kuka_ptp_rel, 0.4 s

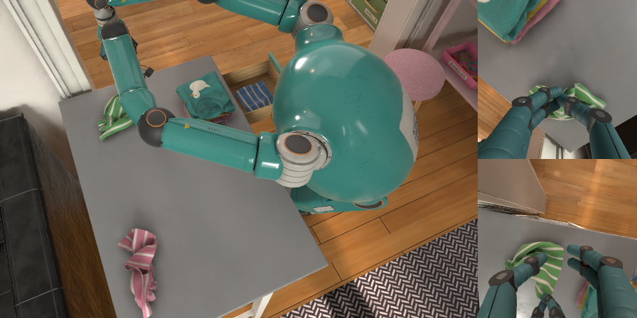R joints 133 38 -85 42 -79 96 -16, 685 -120 842, -1 -2 -100, -66 -75 2, 30, tips 0 -24 145, 12 23 147, -12 23 146. L joints 127 32 -71 62 92 -96 -42, 610 -15 813, 0 -2 -100, 17 98 -2, 0, tips 0 7 144, 12 -1 145, -12 -2 145. Torso joints 277. Base. Camera 164 685 1740, 8 -49 -87, -98 -19 2

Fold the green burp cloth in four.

R: PTP_REL {A1 -0.42, A2 2.97, A3 1.22, A4 2.75, A5 1.68, A6 0.35, A7 1.63}
R: GRIP(25.8)
R: SET_thumb({thumb_x 0.0, thumb_y 3.1, thumb_z -1.0})
R: SET_index({index_x 0.0, index_y -3.1, index_z -0.9})
R: SET_middle({middle_x 0.0, middle_y -2.1, middle_z -0.9})
L: PTP_REL {A1 0.93, A2 0.32, A3 0.97, A4 -1.06, A5 0.67, A6 -1.10, A7 -0.93}
